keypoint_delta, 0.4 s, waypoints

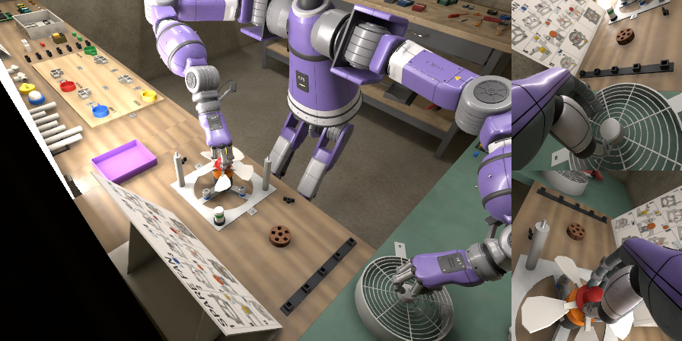R -64 609 668, 2 100 0, 36 0 -93, 21, tips 16 28 124, 24 62 125, 6 66 125, -10 43 56. L 362 625 311, 0 100 0, 99 0 -10, 43, tips 15 -18 125, 23 -75 125, 6 -76 125, -10 -40 66. Base. Camera 727, 3 70 72, 100 -4 0

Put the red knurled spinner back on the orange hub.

R497500500522500483475500511t501526491i497485495m500486494r500500500 L499500500497499500506499499t500500500i500500500m500500500r500500500 B500500500
